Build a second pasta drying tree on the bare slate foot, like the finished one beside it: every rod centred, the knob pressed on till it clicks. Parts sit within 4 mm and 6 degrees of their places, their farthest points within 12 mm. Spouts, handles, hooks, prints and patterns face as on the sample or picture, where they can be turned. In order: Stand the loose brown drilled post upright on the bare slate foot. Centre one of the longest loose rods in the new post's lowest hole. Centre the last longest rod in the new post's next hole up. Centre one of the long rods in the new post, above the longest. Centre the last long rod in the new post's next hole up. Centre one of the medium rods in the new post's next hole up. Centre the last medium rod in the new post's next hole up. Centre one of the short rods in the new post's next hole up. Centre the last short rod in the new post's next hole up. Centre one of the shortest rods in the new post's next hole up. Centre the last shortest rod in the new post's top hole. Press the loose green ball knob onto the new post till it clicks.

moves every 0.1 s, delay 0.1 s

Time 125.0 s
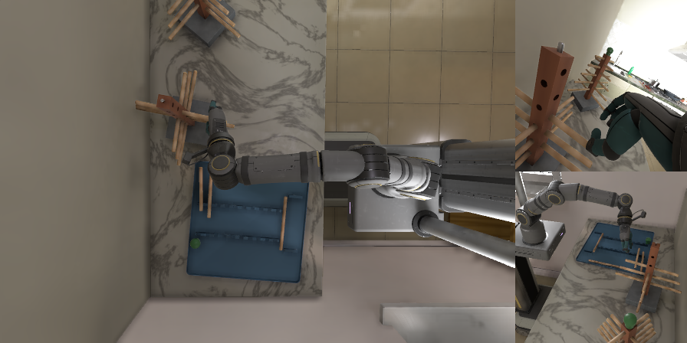C593 R474706278469593521517484597010t515523590i514555591m506537562e565664245

hold
hold
R500499501
hold
B500493500
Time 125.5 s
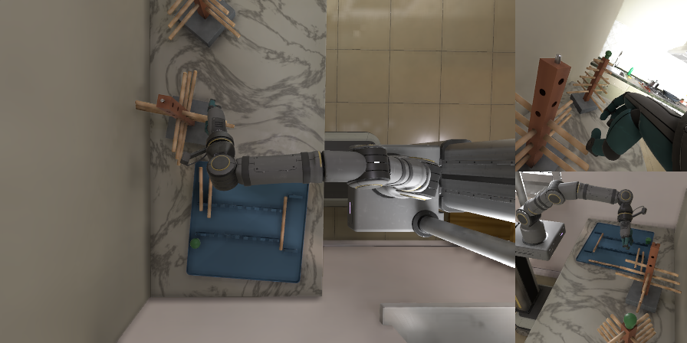C593 R473703278469593521517484597010t515523590i514555591m506537562e565664245

B500482500
B500469499
R500501504499500500500 B500457499
R500500502 B501448499
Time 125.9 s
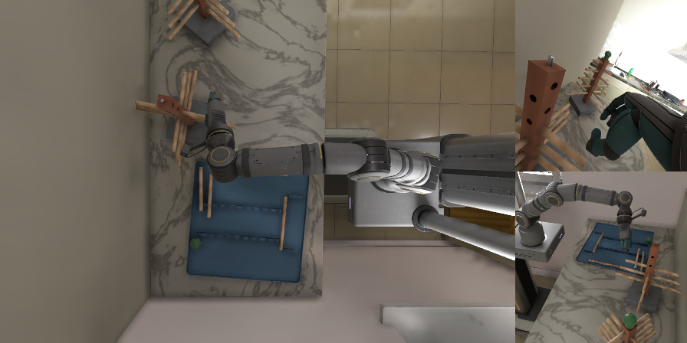C593 R474703285469593521517484597010t515523590i514555591m506537562e565664252

B501441499
B501436499
B500435499
B500436498
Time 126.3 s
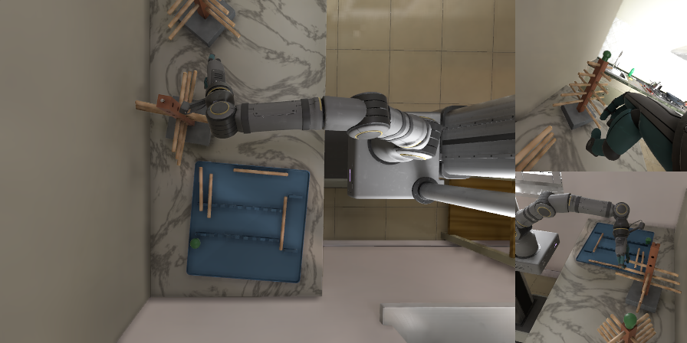C593 R473703310469593520517484597010t515523590i514555591m506537562e564664277

B500440498
B501447499
B501456500
B500467499
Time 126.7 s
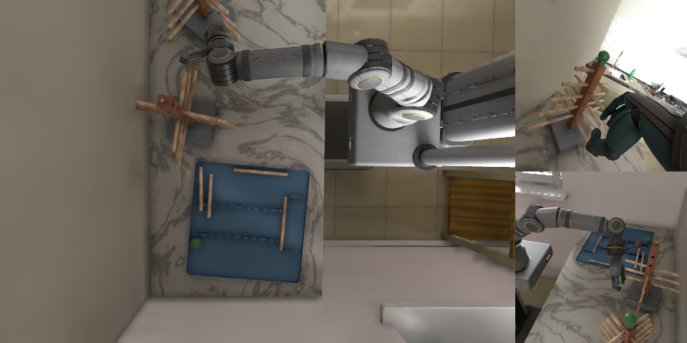C593 R474703337469593520517485597010t515523590i514555591m506537562e565664303

B500480499
B500492500
hold
hold
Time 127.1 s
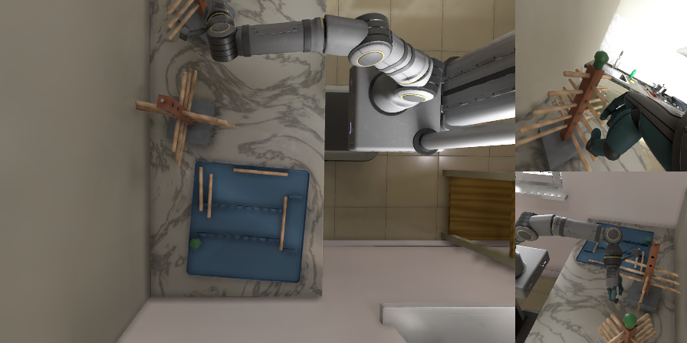C593 R474703347469593520518485597010t515523590i514555591m506537562e565664313

hold
hold
R506504487500495499500
R513509471499491498500
